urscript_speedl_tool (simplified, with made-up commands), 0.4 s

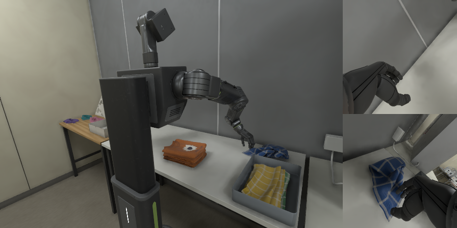R 464 495 972, 5 100 -3, 70 -6 -72, 33, tips 11 16 104, 20 62 107, 2 62 106, -11 63 103, -23 64 92. L -16 335 1302, 6 100 5, -78 8 -62, 38, tips 13 -14 105, 17 -65 105, 3 -65 105, -11 -65 102, -23 -66 92. Base. Camera 547, -2 25 97, 100 6 0

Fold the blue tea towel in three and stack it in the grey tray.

right: speedl(in_tool([0.001, 0.018, 0.023, -0.02, 0.04, 0.03]), a=5)
right: rq_move(125)
right: set_thumb([0.002, 0.001, 0.002])
right: set_index([-0.002, -0.001, -0.002])
right: set_middle([0.000, 0.000, 0.000])
right: set_ring([0.000, 0.000, 0.000])
right: set_little([0.000, 0.000, 0.000])
left: speedl(in_tool([0.000, 0.000, 0.000, 0.00, 0.00, 0.00]), a=5)
left: rq_move(134)
left: set_thumb([0.000, 0.000, 0.000])
left: set_index([0.000, 0.000, 0.000])
left: set_middle([0.000, 0.000, 0.000])
left: set_ring([0.000, 0.000, 0.000])
left: set_little([0.000, 0.000, 0.000])
set_base([0.000, 0.000, 0.000])
